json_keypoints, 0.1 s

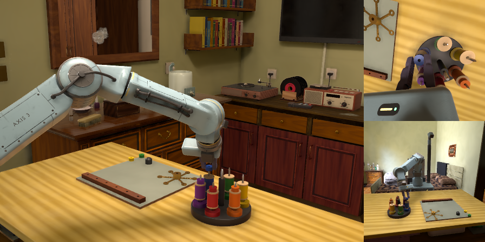R 762 -146 124, 45 21 -87, 44 -90 1, 21. Base. Camera -86 -806 527, 71 66 -25, 68 -73 1
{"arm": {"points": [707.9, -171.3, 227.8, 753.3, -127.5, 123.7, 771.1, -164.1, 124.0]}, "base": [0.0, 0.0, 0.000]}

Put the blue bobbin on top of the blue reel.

{"arm": {"points": [708.0, -171.7, 211.8, 754.6, -130.2, 107.8, 769.9, -161.8, 108.0]}}
